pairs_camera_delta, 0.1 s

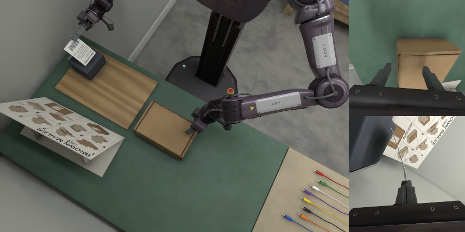R -422 -330 1133, -53 82 -22, 52 11 -85, 0. L 76 36 1119, -38 30 88, -49 74 -46, 70. Base. Camera 1974, 3 -30 -95

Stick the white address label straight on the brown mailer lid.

R: position x=+43 y=+31 z=-23 rotation rx=+3.0 ry=-8.9 rz=+0.7 | L: position x=+0 y=-5 z=-27 rotation rx=+2.6 ry=-1.5 rz=-4.4 grip=-40 | base forward=+0 left=+0 turn_left=+0.0
